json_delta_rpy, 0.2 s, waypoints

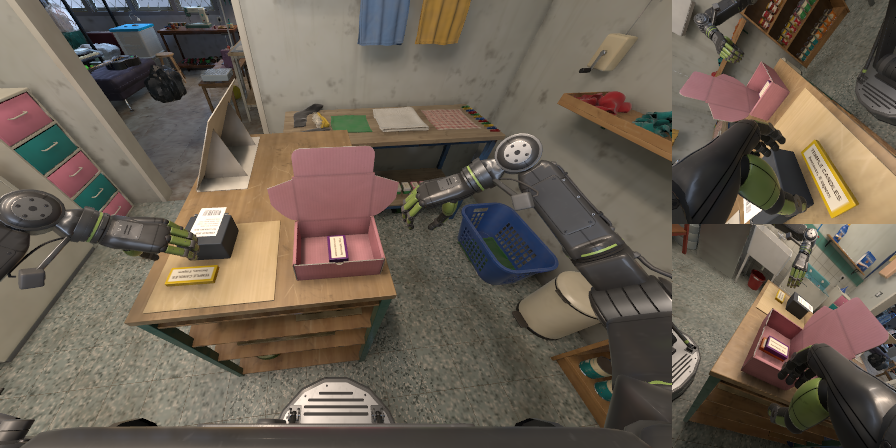R 463 -207 159, 1 9 -100, 7 99 9, 35, tips 15 21 124, 21 72 125, 4 72 125, -12 73 121, -27 75 109. L 401 388 115, 27 1 -96, -7 100 -1, 76, tips 15 -1 125, 21 -94 124, 4 -90 125, -13 -88 122, -28 -89 109. Base. Head 0 48. Camera 101 1 564, 67 0 -74, 0 -100 0

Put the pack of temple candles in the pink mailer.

{"right": {"position": {"x": 0.2, "y": 0.1, "z": -0.1}, "rotation": {"roll": 0.1, "pitch": 0.0, "yaw": 0.0}, "grip": 0.36, "thumb": {"thumb_x": 0.1, "thumb_y": 0.0, "thumb_z": 0.0}, "index": {"index_x": 0.0, "index_y": 0.7, "index_z": 0.3}, "middle": {"middle_x": -0.2, "middle_y": 0.3, "middle_z": 0.2}, "ring": {"ring_x": 0.0, "ring_y": 0.5, "ring_z": 0.4}, "little": {"little_x": -0.3, "little_y": 0.2, "little_z": 0.0}}, "left": {"position": {"x": -0.1, "y": 0.0, "z": 0.0}, "grip": 1.00, "thumb": {"thumb_x": -1.0, "thumb_y": 36.0, "thumb_z": -16.0}, "index": {"index_x": 0.0, "index_y": -34.0, "index_z": -16.0}, "middle": {"middle_x": 0.0, "middle_y": -35.0, "middle_z": -13.0}, "ring": {"ring_x": 1.0, "ring_y": -31.0, "ring_z": -10.0}, "little": {"little_x": -2.0, "little_y": -24.0, "little_z": -13.0}}}
